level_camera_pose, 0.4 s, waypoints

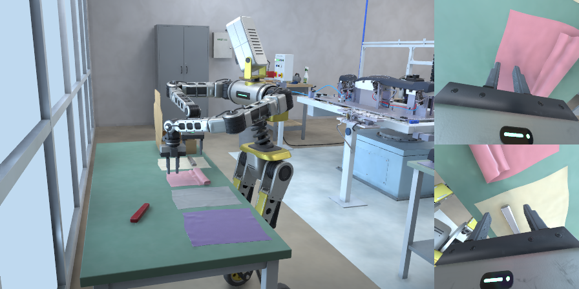R -114 503 1819, 0 100 0, -100 0 -9, 70. L -192 541 1637, -1 100 0, 96 1 27, 28. Base. Camera 580, 0 25 97, 100 -2 0
R472626705500600500400500491070 L452635659499600500596501527028 B500500500

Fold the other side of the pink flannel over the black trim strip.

L451642658500600500596501527027
